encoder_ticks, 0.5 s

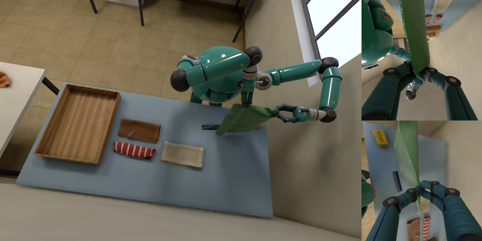R joints 145 42 -51 106 107 -102 101, 335 55 434, 40 25 -88, 91 1 42, 0, tips 0 -6 143, 12 6 145, -12 6 145. L joints 73 131 -51 117 20 75 -14, 334 244 397, 2 -98 -20, 99 -1 15, 0, tips 0 6 143, 12 -7 145, -12 -7 145. Torso joints 413. Base. Camera 757 -272 1117, -38 4 -92, -13 99 10
3694,2527,1470,3257,3266,889,3200,0,0,-6,143,12,6,145,-12,6,145,2873,3539,1469,3383,2278,2897,1886,0,0,6,143,12,-7,145,-12,-7,145,413,0,0,2048

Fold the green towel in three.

3699,2524,1471,3245,3268,885,3194,0,0,6,137,12,-3,141,-12,-3,140,2873,3539,1469,3386,2279,2894,1884,0,0,-9,135,12,6,139,-12,6,139,413,0,0,2048
